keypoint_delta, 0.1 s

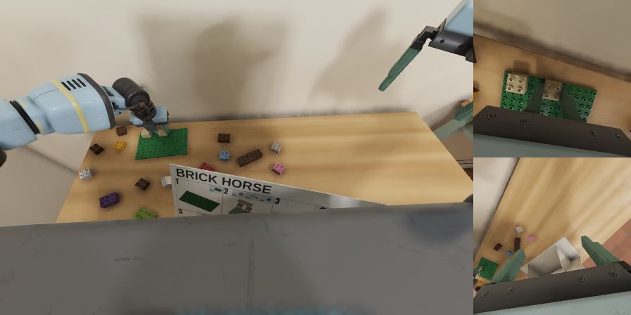R 324 199 236, 0 100 0, 80 0 -61, 110. L -297 523 424, -2 98 20, 99 -1 13, 31. Base. Head -3 60. Camera 550, 0 87 50, 100 0 0

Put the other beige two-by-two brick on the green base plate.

R500500500 L500502500470500495530500503 B500500500
